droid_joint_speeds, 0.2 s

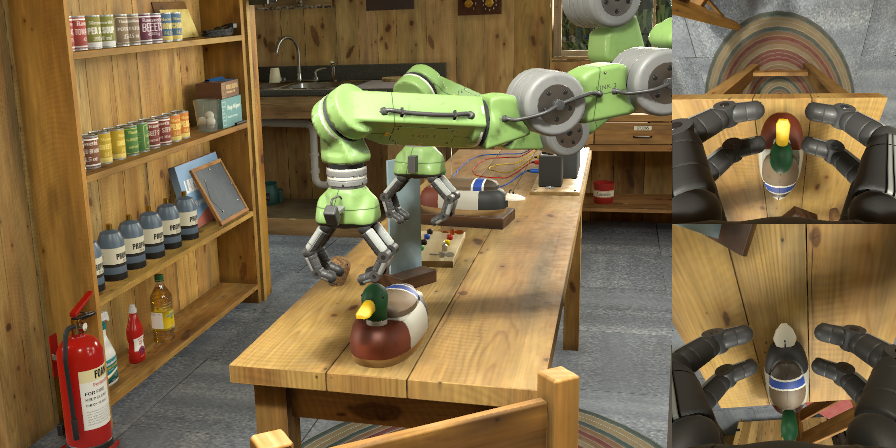R joints -7 -19 65 69 119 151 -22, 469 -145 970, 2 3 -100, -84 54 0, 52, tips 18 -34 134, 18 34 133, -18 34 133, -18 -34 134. L joints -1 42 29 26 140 119 -69, 672 191 971, 0 0 -100, 87 -50 0, 33, tips 18 25 130, 18 -24 130, -18 -25 130, -18 25 131. Torso joints 788. Base. Camera 918 1476 1375, -17 -96 -23, -98 18 -4

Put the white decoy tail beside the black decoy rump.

done
